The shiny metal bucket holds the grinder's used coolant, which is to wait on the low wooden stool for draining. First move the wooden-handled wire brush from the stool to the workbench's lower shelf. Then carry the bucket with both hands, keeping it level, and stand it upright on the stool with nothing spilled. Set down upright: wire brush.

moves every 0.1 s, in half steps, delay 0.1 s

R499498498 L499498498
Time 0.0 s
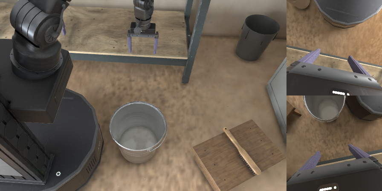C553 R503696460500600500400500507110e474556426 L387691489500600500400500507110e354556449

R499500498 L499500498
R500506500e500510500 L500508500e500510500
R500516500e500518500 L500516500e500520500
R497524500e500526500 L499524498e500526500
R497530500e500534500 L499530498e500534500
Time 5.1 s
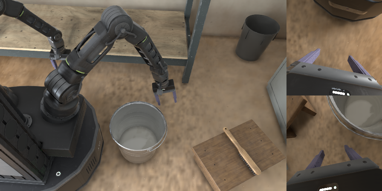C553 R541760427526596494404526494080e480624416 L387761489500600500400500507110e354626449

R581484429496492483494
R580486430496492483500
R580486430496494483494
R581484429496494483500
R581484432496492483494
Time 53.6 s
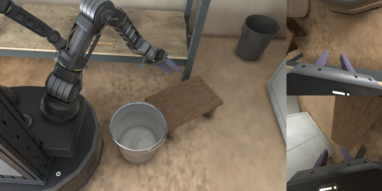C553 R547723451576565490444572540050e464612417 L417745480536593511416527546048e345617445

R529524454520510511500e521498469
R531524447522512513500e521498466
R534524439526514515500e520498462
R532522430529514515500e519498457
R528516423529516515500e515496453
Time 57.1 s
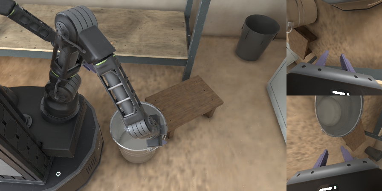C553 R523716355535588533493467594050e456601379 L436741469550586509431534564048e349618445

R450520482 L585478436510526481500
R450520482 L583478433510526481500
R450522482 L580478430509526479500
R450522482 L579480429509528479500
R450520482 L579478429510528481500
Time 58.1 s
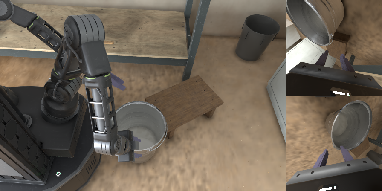C553 R499730347535587533493467594050e462603376 L481730432577563490484534593048e367628444

R497530508 L545516463505512490500
R502524509 L531522475502508493500
R504516507 L519520486
R503510503 L510514494
L503506497
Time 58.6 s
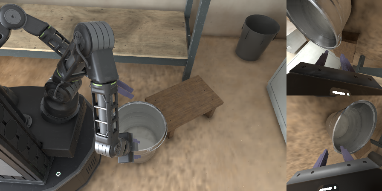C553 R498737349535588533493467594050e468607374 L491735423580558485494533594048e376637443

R500500500 L500502500
hold
hold
R497504503500504500500 L506504498503502497500
R495512507500508500500 L513510497505504496500
R494524511500510500500 L523518496505506493500
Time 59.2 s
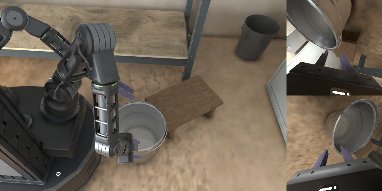C553 R498738349536588532495467594050e469608373 L492737423580558485495532595048e377639443

R495532512500510500500 L530526495506508492500
R499534514500508500500 L530530492505506493500
R502532511 L525530492503504495500
R502526509 L516528491
R504520507 L512522492
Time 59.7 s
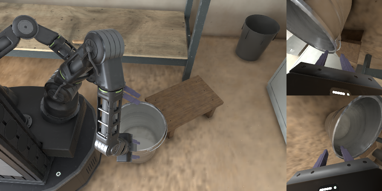C553 R498747353538588530502467594050e474612372 L500745421583554483502528596048e382650444

R504512505 L509514495
R503506503 L506508498
hold
hold
R500500500500500500460 L498498501500500500460
R500500500500500500460 L498500501500500500460
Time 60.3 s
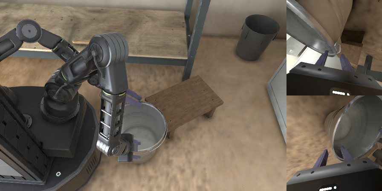C553 R499750354538588530501467595050e477615371 L502748420583554483502528596048e385654443

R500498500500500500460 L500498500500500500460
R499498498
L499498498500500500460
R500498500500500500460 L499500498500500500466
hold
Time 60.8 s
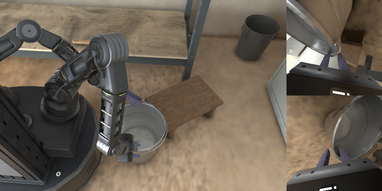C553 R499750354538588530501467594032e477615371 L502748420583554483502528596025e384654443

hold
L499498498
hold
R498498504 L499498496
R498494515 L500494484e514482477
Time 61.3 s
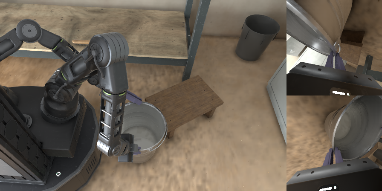C553 R499750353538588529502467594010e477615371 L502748420583554483502528596009e384654443

R500488527 L499488474
R499476530 L499476472
R500466527 L501466467
R498468525 L504468462
R500478527 L503476460
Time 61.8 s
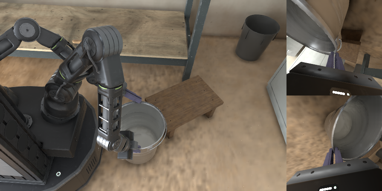C553 R499746354538589526505471596009e471609374 L501744421583555487499525597001e386647438

hold
R499496508
R498496507
hold
R500498500500500500500
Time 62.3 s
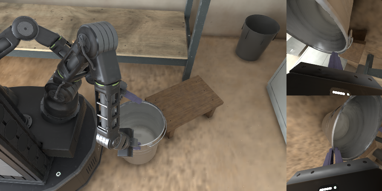C553 R499744356538588528503469595009e470608375 L502742417582554483501527596000e385647439

hold
hold
L498498501
hold
L500498500500500500510
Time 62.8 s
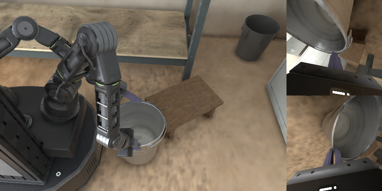C553 R499745356537589527503470595009e470608375 L502742417583554483502528596000e385647439

R498498504 L501496502500500500508
R500500503 L501490504500500500517
R500504503 L502488509498502501500
R498508501504498499500 L502488511497504505520
R497512503504496499500 L499490514497508508500
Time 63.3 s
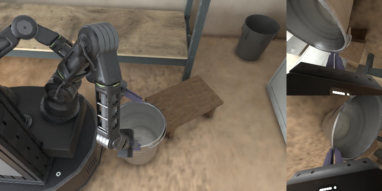C553 R499745355538589527504470595009e471609374 L502741418582554482502528596006e384647441

R495514504504496499500 L493496514494512511520
R495516507504494499500 L490500516492512512500
R495516510 L492500518494510511504
R495516512 L495500515494508508500
R493514514504494502500 L495500510497506505500
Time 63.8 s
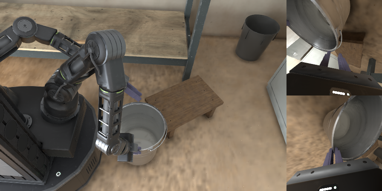C553 R499748352539588528503468595009e476613372 L501740422574561472507534594030e375661453

L497498505
hold
hold
R496502511
L499500498498500501497
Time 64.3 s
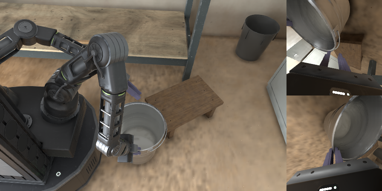C553 R499749353539587529503467594009e477615371 L500740424572563469509535593030e374665455

hold
L499502498499500498500
L499504496
L499506493499498498494
L498510491
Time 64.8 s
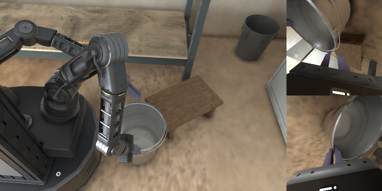C553 R499749353539587529503467594009e477615371 L500741423572562469509536593027e374665455

L499514490
L502518487
L506520489
L508518491502498499500
L508516493
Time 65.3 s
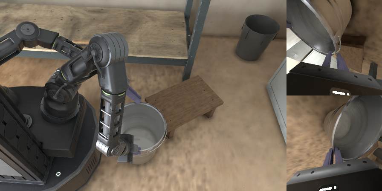C553 R499749353539588529503467594009e477615371 L501745420572562469508536593021e376667454

L506512495
L505508496
hold
hold
L500500500499500498479
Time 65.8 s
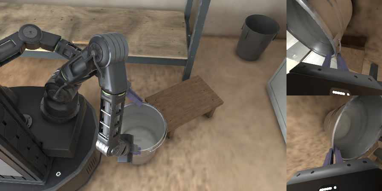C553 R499749353539588529503467594009e477615371 L502748419573562470508536593021e378668452

hold
hold
hold
hold
hold
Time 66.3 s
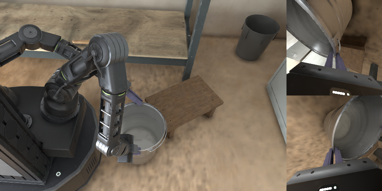C553 R499749353539588529503467594009e477615371 L502748419573561470508536593009e378669452

hold
hold
R498500515 L499500496
R499498520 L498500491
R500498524 L500500484
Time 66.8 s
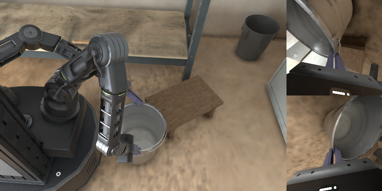C553 R499749353539588529503468595009e477614372 L502748419573561470508536593008e378669452

R498498528 L499500477
R498498531 L498500473
hold
R498500531 L499500472
hold
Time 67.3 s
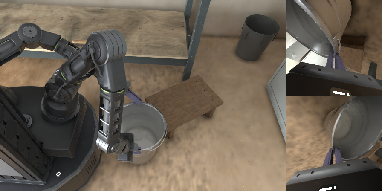C553 R499749353539588526504470595009e476613373 L502748420574562472507534594008e379666451

hold
R498496531 L499496472
R498492531 L499492472
R499486530 L499484469
R500480527 L501476467
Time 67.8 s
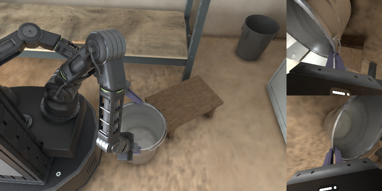C553 R499749353538589527504470595009e474612373 L502749420573562472507534594008e378665451

R500474527 L504468468494504500500
R498474528 L504466468
R500478527 L504470468
R500484527 L504476468
hold
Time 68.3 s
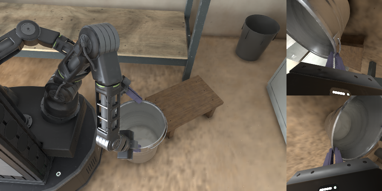C553 R499744353538589526504470595009e470609374 L502745420572563472507534594008e378662451

hold
hold
R500488527 L504480468
R500482527 L504474468
R500474527 L504464468
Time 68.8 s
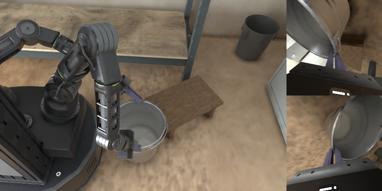C553 R499744353538589526504470595009e469608375 L502744420572563472507534594008e378662451

R500466527 L502454469
R501454528507492496500 L503442470
R501446528 L505434469e494478500
R501438528509492498500 L505426469495500497500e493472498
R501432528 L505422469e492468497
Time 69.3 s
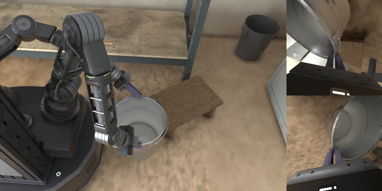C553 R500733354538589526504470595009e455600378 L502733420572563473506534594008e375654451

R502430527 L506420468e493470495
R501432528509490498500 L505420469e493472495
R501432528 L505422469e493472492
R501432528 L506422471492502497500
R504434529507490499500 L506424471492500497500
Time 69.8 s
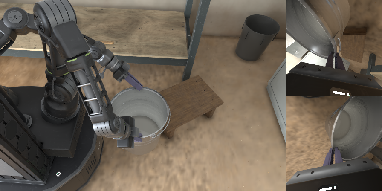C553 R501718354538588527503470595009e440596383 L502717421573564473505533594008e373647451

R508440533507488499500 L509428477495498497500
R519448540509486498500 L513436481495496497500
R528458544509482498500 L515446487495494497500
R537466552507478499500 L519454494493490495500
R546474558507476499500 L521464500493486495500
